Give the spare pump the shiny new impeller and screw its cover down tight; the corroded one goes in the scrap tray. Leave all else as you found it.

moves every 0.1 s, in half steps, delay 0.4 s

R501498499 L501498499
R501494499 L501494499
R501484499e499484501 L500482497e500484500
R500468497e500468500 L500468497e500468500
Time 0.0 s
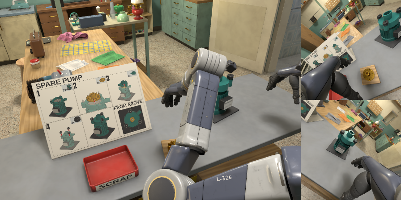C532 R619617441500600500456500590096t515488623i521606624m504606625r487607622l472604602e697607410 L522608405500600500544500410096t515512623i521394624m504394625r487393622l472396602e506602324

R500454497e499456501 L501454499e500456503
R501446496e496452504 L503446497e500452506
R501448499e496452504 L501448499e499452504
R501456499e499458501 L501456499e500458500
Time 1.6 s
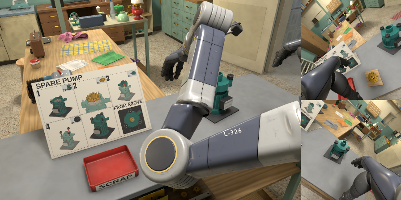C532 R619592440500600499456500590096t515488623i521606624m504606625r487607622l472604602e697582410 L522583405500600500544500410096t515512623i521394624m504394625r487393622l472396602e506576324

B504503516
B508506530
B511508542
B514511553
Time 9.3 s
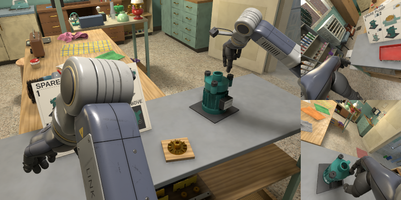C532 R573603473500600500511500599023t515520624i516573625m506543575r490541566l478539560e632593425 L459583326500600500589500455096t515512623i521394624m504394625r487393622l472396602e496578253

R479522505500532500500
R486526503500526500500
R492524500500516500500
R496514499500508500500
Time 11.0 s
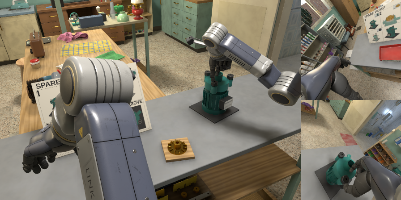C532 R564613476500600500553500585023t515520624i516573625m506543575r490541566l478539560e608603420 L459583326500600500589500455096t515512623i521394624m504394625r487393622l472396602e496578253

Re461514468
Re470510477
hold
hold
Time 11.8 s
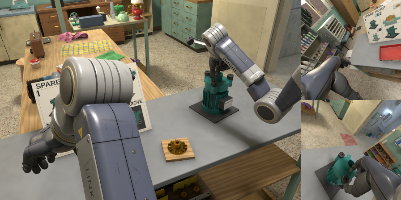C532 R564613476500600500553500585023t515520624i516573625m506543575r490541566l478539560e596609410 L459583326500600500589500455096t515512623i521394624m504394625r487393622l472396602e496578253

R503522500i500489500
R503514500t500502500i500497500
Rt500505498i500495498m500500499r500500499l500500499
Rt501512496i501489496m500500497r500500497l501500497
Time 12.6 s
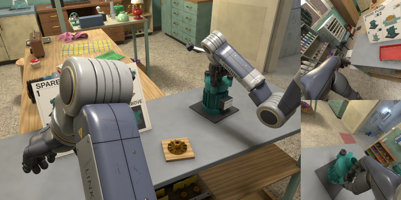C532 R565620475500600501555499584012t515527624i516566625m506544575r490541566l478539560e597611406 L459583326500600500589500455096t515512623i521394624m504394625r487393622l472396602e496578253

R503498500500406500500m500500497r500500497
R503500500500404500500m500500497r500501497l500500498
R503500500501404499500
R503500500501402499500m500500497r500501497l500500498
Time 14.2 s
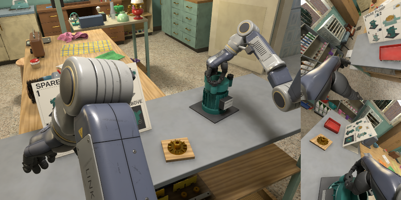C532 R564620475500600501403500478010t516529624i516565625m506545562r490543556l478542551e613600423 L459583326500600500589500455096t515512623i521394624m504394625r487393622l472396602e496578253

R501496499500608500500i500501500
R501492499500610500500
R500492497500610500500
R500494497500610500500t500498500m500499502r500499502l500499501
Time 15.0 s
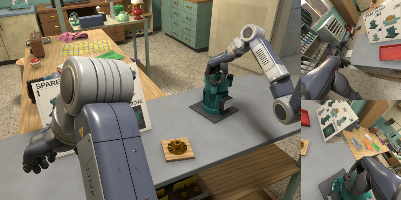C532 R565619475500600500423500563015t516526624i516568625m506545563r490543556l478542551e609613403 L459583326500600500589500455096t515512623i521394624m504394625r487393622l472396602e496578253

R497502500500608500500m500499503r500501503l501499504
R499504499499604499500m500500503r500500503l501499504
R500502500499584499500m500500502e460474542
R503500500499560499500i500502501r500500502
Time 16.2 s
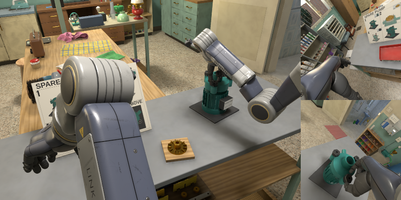C532 R565619476500600501583500556016t515524625i515568626m507543574r490540566l478539559e582607406 L459583326500600500589500455096t515512623i521394624m504394625r487393622l472396602e496578253

R501500499500502500500t502519495i503482494e483492492
R501500499500454500500t502517495m500500497r500500497l501500497e511522469
R501500499500410500500m500500497r500500497
R501500499500392500500m500500497l501500498
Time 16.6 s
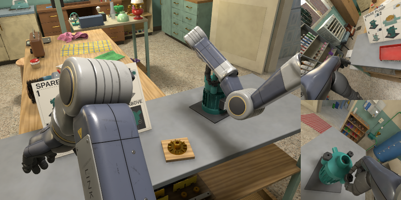C532 R565620475500600500597500525012t515526624i515565626m507543574r490540566l478539559e569601404 L459583326500600500589500455096t515512623i521394624m504394625r487393622l472396602e496578253

R501500499500388500500m500500497r500500497l500500498
R501500499501388501500t500516495m500500497r500500497l500500498
R501500499501390501500
R501500499503390500500m500500497r500501497l500501498
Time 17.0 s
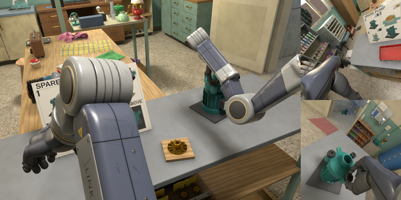C532 R564620475500600500579500561009t516529624i516564625m507543570r490540562l479539556e574608396 L459583326500600500589500455096t515512623i521394624m504394625r487393622l472396602e496578253

R501500499501388501500
R503500500500388500500
R503500500500390500500m500501498r499501498l500501498
R503500500500390500500
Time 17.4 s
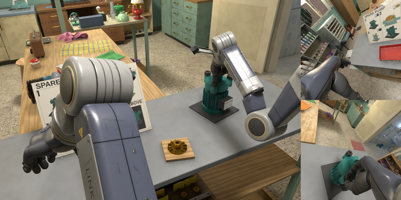C532 R564620475500600500508500600009t516529624i516564625m507543566r491540559l479540554e586614390 L459583326500600500589500455096t515512623i521394624m504394625r487393622l472396602e496578253

R503500500499388501500
R503500500499388501500m500501499r500502499
R503500500499394501500
R504500501499414501500
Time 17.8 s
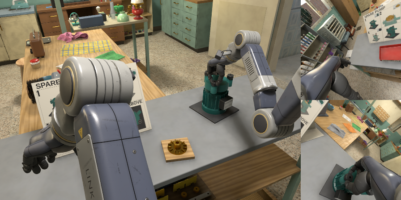C532 R564620475501600500432500573010t515529624i516564625m507544564r490541557l478541552e589612399 L459583326500600500589500455096t515512623i521394624m504394625r487393622l472396602e496578253

R503498500500434500500
R503498500500442500500e542476546
R503500500500450500500t500512497i501488496e567480545
R506500500500474500500t500504499i500497499
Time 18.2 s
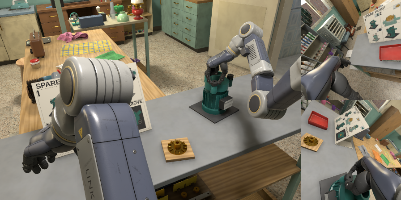C532 R564620475500600500400500502011t516529624i516564625m507545563r490543556l478541551e591605414 L459583326500600500589500455096t515512623i521394624m504394625r487393622l472396602e496578253

R506500500500506500500t500499500i500501500
R503498500499552501500t500497500i501502500
R501496499499590501500t500496500i501502500
R503496497499608501500i500502500
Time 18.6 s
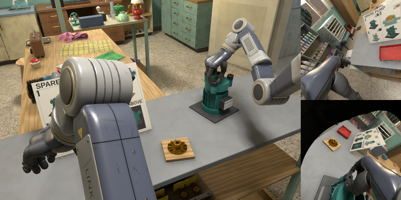C532 R564620475500600501407500463011t516528624i515564625m507545562r490543556l478541551e600601422 L459583326500600500589500455096t515512623i521394624m504394625r487393622l472396602e496578253

R503494497500610500500
R501494499500610500500i500501500m500500501r500499501l500500501
R500494500500610500500i500501500m500499504r500499502l500499502
R501496499500608500500t499500500m500498507r500498506l501498505
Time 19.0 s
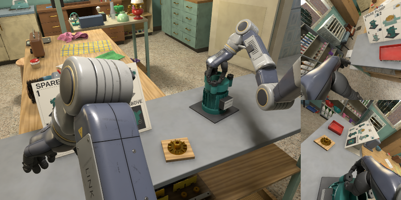C532 R564619475500600500400500508016t516525624i516568626m507545562r490543556l478541551e599609411 L459583326500600500589499455096t515512623i521394624m504394625r487393622l472396602e496578253

R500498497500608500500i499501500m500499507
R499500499500610500500m499500506r500499503l500499502
R500500500500610500500t499499501m499500505r500500502l500500502e475494503
R500502500500608500500m500500502r500500502
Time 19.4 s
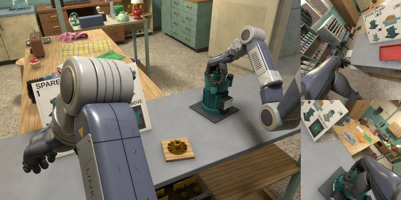C532 R565618475500600500439500579017t516525624i516569626m507544565r490542557l478541552e597615397 L459583326500600500589500455096t515512623i521394624m504394625r487393622l472396602e496578253

R500504500499610499500m500500502
R500504500499610499500r500500502l500500502
R503504500499608499500t500507500i499496500m500500502r500499503l500500503
R503502500497598500500i500495500m500500501e430454535
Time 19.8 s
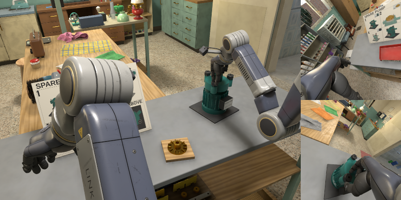C532 R565618475499600500516500599017t515524624i515570626m506543572r490541562l478539556e591614396 L459583326500600500589500455096t515512623i521394624m504394625r487393622l472396602e496578253

R503500500499588501500t500507500i500494500e413446516
R501500499500566500500t501501499i501494500e417450500
R498502496499532499500t502509498i501495499l501500499
Rt503514496i502488496m500500497r500500497l501500497
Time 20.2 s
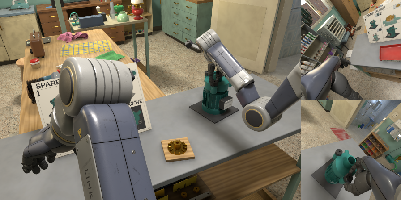C532 R565619475500600501582500557014t515526625i515568626m506543574r490540565l478539559e578606404 L459583326500600500589500455096t515512623i521394624m504394625r487393622l472396602e496578253

Rt502519494i502482493
Rm500500497r500500497
R501500499500480500500m500500497r500500497l501500498e500508486
R501500499500438500500t502518495m500500497r500500497l501500498
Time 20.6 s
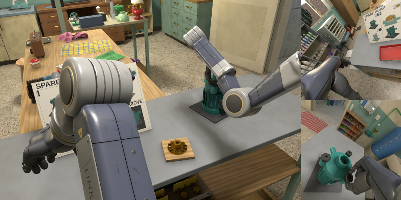C532 R565620475500600501598500521011t514528625i516565626m506543574r490540566l479539559e567600404 L459583326500600500589499455096t515512623i521394624m504394625r487393622l472396602e496578253

R501500499500406500500m500500497l501500498
R501500499500392500500m500500497r500500497l500500498
R501500499500390500500
R501500499501390499500t500517495m500500497r500501497l500500498
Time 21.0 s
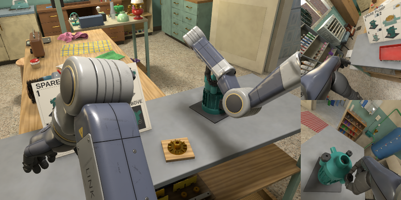C532 R565620475500600500594500533010t514529624i515564625m507544570r490540562l479539556e569603400 L459583326500600500589500455096t515512623i521394624m504394625r487393622l472396602e496578253

R501500499503388500500
R501500499501388501500m500500497l500501498
R503500500500390500500
R503500500500390500500i503482494m500501498r499501499
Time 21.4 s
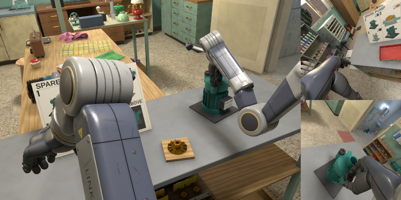C532 R565620475500600499542501591009t515529624i515564625m507544567r491540559l479539554e583613392 L459583326500600500589500455096t515512623i521394624m504394625r487393622l472396602e496578253

R503500500499388501500
R503500500499388501500r499501499l500501499
R503500500500390503500
R503500500501390501500
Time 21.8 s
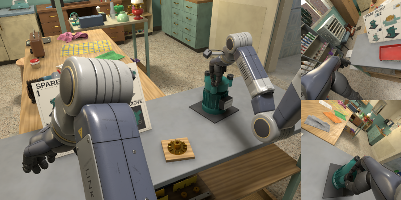C532 R564620475501600500461500592009t514529624i515564625m507544564r491541557l479540552e589614394 L459583326500600500589500455096t515512623i521394624m504394625r487393622l472396602e496578253

R503500500500398500500t500517495i503482494r500502499
R503498500497420500500
R501498501499436501500e519468549
R501498501500442500500e551474548
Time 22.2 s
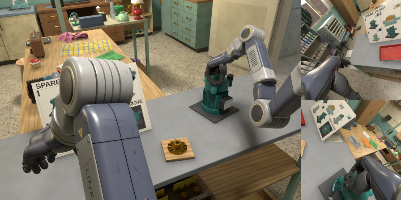C532 R564620475500600501406500533010t514529624i515564625m507545563r490542556l478541551e590608408 L459583326500600500589500455096t515512623i521394624m504394625r487393622l472396602e496578253

R503500500500458500500t499509498i501491498e557480538
R506500500t499500500i500501500
R503498500499522499500t500499500i500502500
R503498500499570499500t499497500i500502500
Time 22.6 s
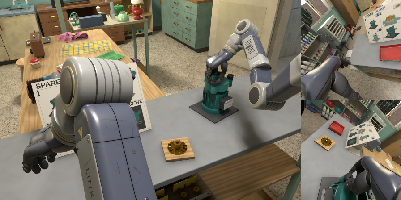C532 R564620475499600501403500476010t515529624i515564625m507545563r490543555l478541551e596602420 L459583326500600500589500455096t515512623i521394624m504394625r487393622l472396602e496578253

R501496499499600501500t500496500i500503500
R503494497499610501500
R503494497500610500500
R501494499500608500500m500499504r500500503l500500502
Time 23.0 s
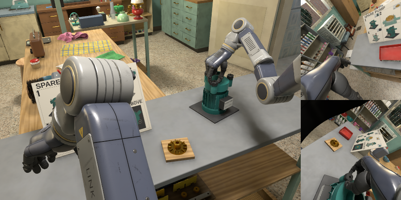C532 R564620475500600501403500477013t515527625i515567625m507545563r490543555l478541551e600604417 L459583326500600500589500455096t515512623i521394624m504394625r487393622l472396602e496578253

R500496497500608500500m500499506r500499504l500499503
R500498497500610500500m500500506r500498507l501498506
R500498500500610500500m500500506r500499504l500499503
R500498500500608500500m499500505
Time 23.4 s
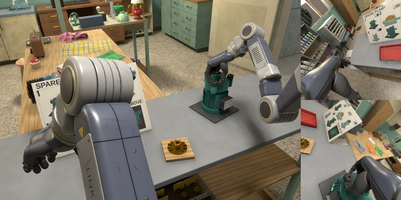C532 R565619475500600500416500555018t515524625i515569625m507545563r490543555l478541551e598613402 L459583326500600500589500455096t515512623i521394624m504394625r487393622l472396602e496578253

R501502499500608500500m500499504r500500502l500500502
R500504500500610500500m500500502
R500504500499610499500m500500502r500500502
R500504500499610499500i500501500r500500502l500500502e442464547
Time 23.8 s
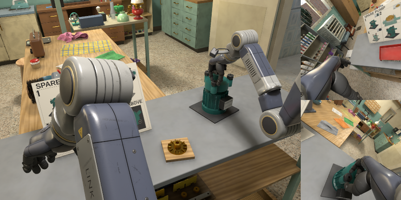C532 R565618475499600500483500599017t515524625i515569626m507544570r490542562l478540556e594615395 L459583326500600500589500455096t515512623i521394624m504394625r487393622l472396602e496578253

R503504500499606499500t501506500i500496500r500499503l501499502
R504502501497596500500t500506500i500495500e421450530
R503500500499584501500t500506500i500495500r500499501e403442506
R498500496499552499500t501501499i500495500e426456496
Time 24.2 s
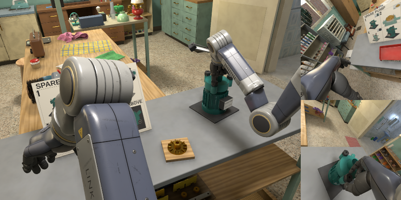C532 R565619475499600501561500580017t515524625i515568625m506543574r490542564l478540558e584610401 L459583326500600500589500455096t515512623i521394624m504394625r487393622l472396602e496578253

R498500496499516499500t502506498i500496499
R501500499500464500500t502511497i501489496m500500498r500500498l500501498
R503500500500416500500t502517496i503483494m500500497r500500497l501500497
R501500499500394500500t501517495i503482494
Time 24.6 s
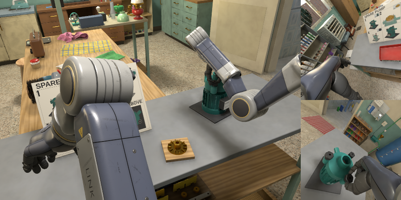C532 R565620475499600501597501524012t513527625i515565626m506543574r490540566l479539560e567600403 L459583326500600500589500455096t515512623i521394624m504394625r487393622l472396602e496578253

R501500499500390500500i503483495m500500497r500500497l501500497
R501500499501388499500m500500497r500500497
R501500499503388500500t500516495m500500497l500500497
R501500499501390501500m500500497r500500497l500500498
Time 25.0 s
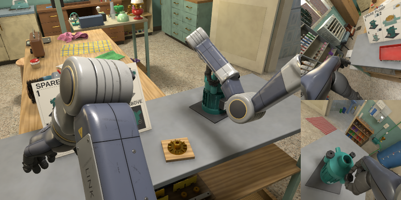C532 R565620475500600500581500558010t515528624i516564625m506543572r490540564l479539557e575608397 L459583326500600500589500455096t515512623i521394624m504394625r487393622l472396602e496578253

R503500500500390500500
R503500500500388500500t500515496m500500497r500501497l500501498
R503500500500388500500
R503500500500390500500i502482494m500500497r500501498
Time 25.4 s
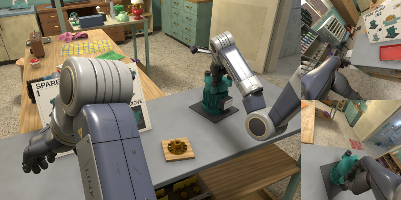C532 R564620475500600500512500599009t515529624i516564625m506543569r490540561l479539554e587614391 L459583326500600500589500455096t515512623i521394624m504394625r487393622l472396602e496578253

R503500500499390501500
R503500500499388501500t499516495m500501498r499501499l500501499
R503500500499390501500
R503500500499408501500
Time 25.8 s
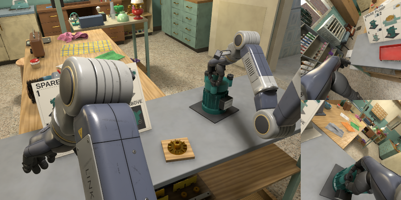C532 R564620475501600500434500576010t515529624i516564625m507543566r490541558l479540552e590613398 L459583326500600500589500455096t515512623i521394624m504394625r487393622l472396602e496578253

R504500501500430500500i503483494m500501499r500501499l500501499
R503498500500440500500e529472547
R503498500499448499500t499512497i503487496e556474545
R504500501499470499500t500505499i501496499
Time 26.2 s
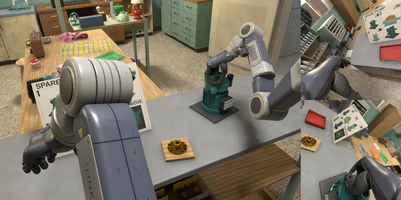C532 R564620475500600501400500505010t515528624i515564625m507544564r490542557l478541551e592605414 L459583326500600500589500455096t515512623i521394624m504394625r487393622l472396602e496578253

R506500500497500500500t500499500i499501500m500499501r500499501l500499501
R504498498497546500500t500498500i499502500e506524473
R503496500499588499500t500496500i499503500
R503494500500608500500i500503500
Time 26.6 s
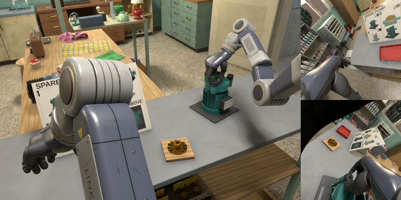C532 R564620475500600501407500464011t515528624i516564625m507545563r490543556l478542551e599601422 L459583326500600500589500455096t515512623i521394624m504394625r487393622l472396602e496578253

R503494497500610503500t500497500
R501496496500608503500t500499500m500500503r500499502l501500502
R500496497500608500500i500501500m500500506r500498503l501499504
R499496499500610500500m500500506r500499506l501499503
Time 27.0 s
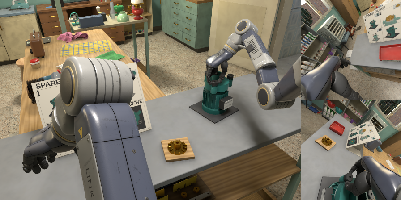C532 R564620475500600500400500496015t515526624i515568626m507544564r490541557l478541552e600606416 L459583326500600500589499455096t515512623i521394624m504394625r487393622l472396602e496578253

R500496500500610500500m500500506l501499505
R501498499500610500500m500500505r500500503
R501500499500610500500m500499503r500500502l500499504
R500504500497608500500m499500502r500500502l500500502
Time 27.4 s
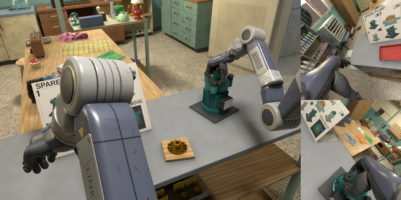C532 R565619475500600500437500577018t515524624i515569626m507544568r490540559l478540554e597615397 L459583326500600500589500455096t515512623i521394624m504394625r487393622l472396602e496578253

R500504500497608500500r500500502
R500504500499610499500
R503504500499610499500t500504500i499497500m500500501r500500501
R503502500499600499500t500510500i500495500
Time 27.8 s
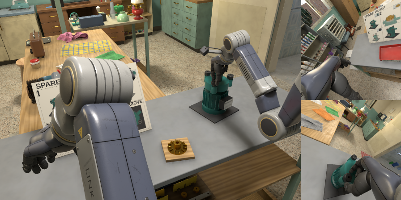C532 R565618475499600500514500599018t515524624i515570626m507543573r490540564l479539559e591614396 L459583326500600500589500455096t515512623i521394624m504394625r487393622l472396602e496578253

R503500500499588499500t500504500e417448520
R501502499497570500500t500499500i500494500e411448501
R498502496497536500500t502505499i500497499
Rt502511497i501491497m500500498r500501498l500500499
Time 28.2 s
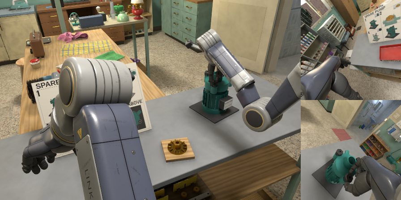C532 R565619475499600501581500558015t515525624i515568626m506543574r490540566l479539559e579606404 L459583326500600500589500455096t515512623i521394624m504394625r487393622l472396602e496578253

R501500499500500500500t502517496i502484495m500500497r500500497l500500497
Rt502518495i503483494l501500497
Rm500500497r500500497
R501500499500482500500m500500497r500500497l501501498e500506486
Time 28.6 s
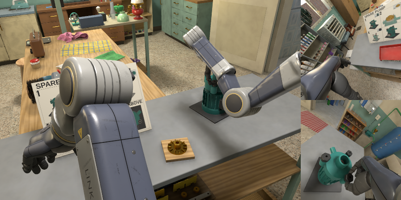C532 R565620475500600500598500521012t514527624i515565626m506543574r490540566l479539559e567600404 L459583326500600500589499455096t515512623i521394624m504394625r487393622l472396602e496578253

R501500499500442500500m500500497l501500498
R501500499500408500500m500500497r500500497l500500498
R501500499500394500500m500500497l500500498
R501500499500390500500
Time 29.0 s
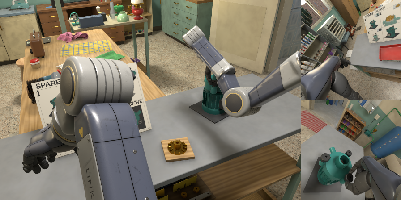C532 R565620475500600500597500523010t514528624i516564625m506544571r490540562l479539556e567601403 L459583326500600500589500455096t515512623i521394624m504394625r487393622l472396602e496578253

R501500499500388500500m500500497r500501498l500501498
R501500499503390500500
R501500499503390500500
R501500499500390500500m500501498r499501498l500501499
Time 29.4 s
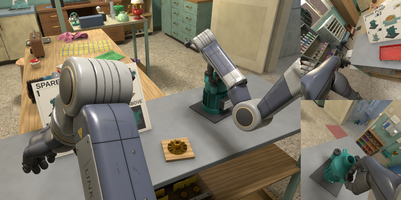C532 R565620475500600500561501579010t515529624i516564625m506544567r490540559l479540554e579611394 L459583326500600500589500455096t515512623i521394624m504394625r487393622l472396602e496578253

R503500500500390500500
R503500500500388500500
R503500500500388500500r500502499l500501499
R503500500499390501500
